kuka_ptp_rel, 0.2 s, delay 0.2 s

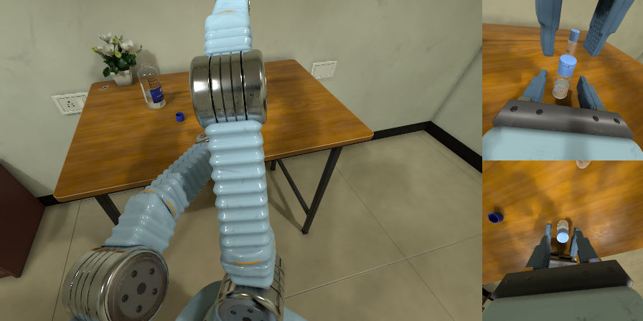R joints -16 16 -80 70 7 87 172, 334 -605 808, 2 -3 -100, -79 -61 0, 50. L joints -64 80 22 44 87 -11 67, 332 -601 737, 30 -92 -27, -95 -31 0, 60. Torso joints 256. Camera 12 -75 1161, 35 -61 -71, -87 -49 0

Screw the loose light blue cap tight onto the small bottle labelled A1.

R: PTP_REL {A1 -16.04, A2 5.45, A3 -20.98, A4 5.82, A5 6.65, A6 -6.72, A7 -4.87}
L: PTP_REL {A1 3.82, A2 -4.32, A3 4.96, A4 9.41, A5 -11.46, A6 -4.16, A7 8.55}
